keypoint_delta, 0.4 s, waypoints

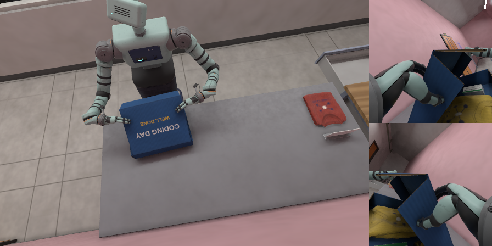R -389 907 416, 78 62 9, 61 -71 -35, 56, tips 12 5 104, 17 73 105, 3 73 105. L -80 908 488, -73 62 -27, 39 71 59, 55, tips 12 -5 104, 18 -73 106, 3 -73 105. Base. Camera 1889, -5 92 40, 100 6 0

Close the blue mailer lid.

R496530522516487468493502490t501507501i500495500m500497500 L495530520503495471503493491t501497500i500501499m500500500 B500500500
